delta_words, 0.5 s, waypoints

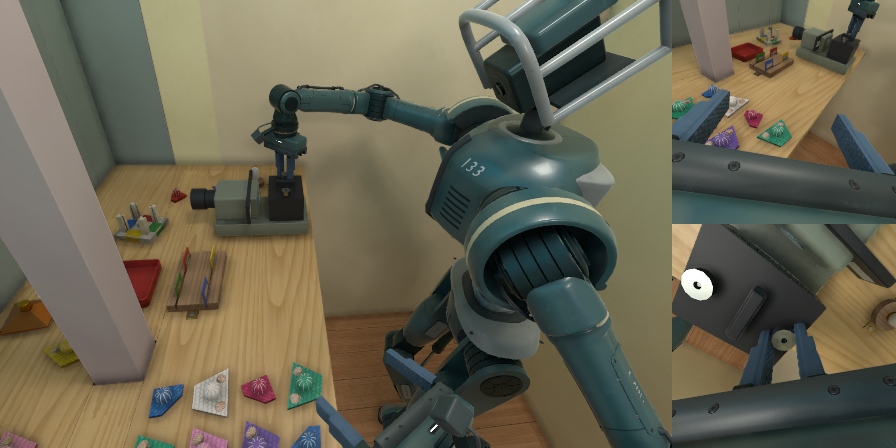R -109 486 875, -1 100 2, -85 -2 53, 23. L 64 423 234, -62 26 74, 78 9 62, 110. Base. Camera 1547, 4 60 80, 100 -7 0

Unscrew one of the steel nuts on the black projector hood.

R up 2 near 1 ccw 62 tipright 1 close 8 L right 0 B500500500
